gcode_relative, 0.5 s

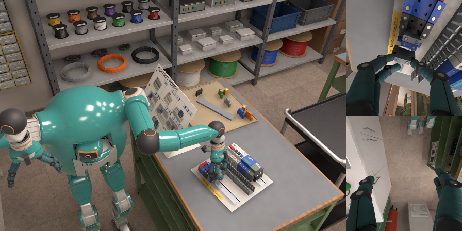R 377 -225 385, 0 0 -100, 0 100 0, 126, tips 0 -75 146, 12 74 147, -12 74 147. L 451 470 79, 30 4 -95, -41 91 -9, 25, tips 0 22 145, 12 -26 147, -12 -15 145. Base. Camera 1123 -130 1215, -66 35 -67, 45 89 2

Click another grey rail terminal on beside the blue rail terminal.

T2 G91 G1 X-12.4 Y1.3 Z-9.7 A-1.0 B1.5 C-0.9 S10.3
